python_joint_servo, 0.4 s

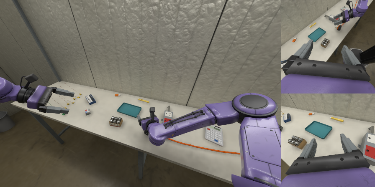R joints 118 41 49 132 -4 82 87, 541 -125 131, 90 5 -43, 8 -100 5, 78. L joints 150 54 26 85 22 -82 107, 547 263 309, 15 -83 -54, -98 -4 -20, 94. Torso joints 729. Base. Camera 137 -17 611, 80 -16 -58, -19 -98 0
right.servo_j([2.054, 0.722, 0.854, 2.299, -0.065, 1.423, 1.523])
right.gripper.move(0.078)
left.servo_j([2.627, 0.944, 0.454, 1.489, 0.381, -1.433, 1.864])
left.gripper.move(0.094)
torso.move(0.729)
base.move(0.000, 0.000, 0.000)

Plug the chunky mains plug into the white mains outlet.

right.servo_j([1.963, 0.298, 0.872, 2.260, -0.116, 2.098, 1.664])
left.servo_j([2.627, 0.945, 0.454, 1.489, 0.382, -1.434, 1.864])
